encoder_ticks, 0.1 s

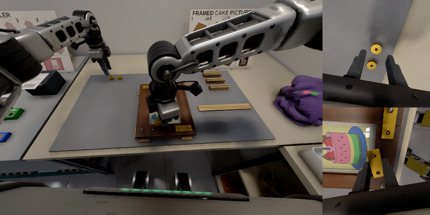R joints 105 14 -103 116 -81 75 -12, 307 3 85, 0 -1 -100, -93 -37 0, 23. L joints 87 28 -86 40 -94 89 -73, 608 306 71, 0 0 -100, 100 10 0, 40. Torso joints 342. Base. Head 2 53. Camera 114 3 407, 60 2 -80, 4 -100 0
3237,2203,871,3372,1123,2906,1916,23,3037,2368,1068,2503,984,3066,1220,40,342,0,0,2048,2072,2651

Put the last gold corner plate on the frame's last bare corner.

3238,2129,883,3341,1133,2902,2058,0,3037,2369,1068,2503,984,3066,1220,40,343,0,0,2048,2071,2650
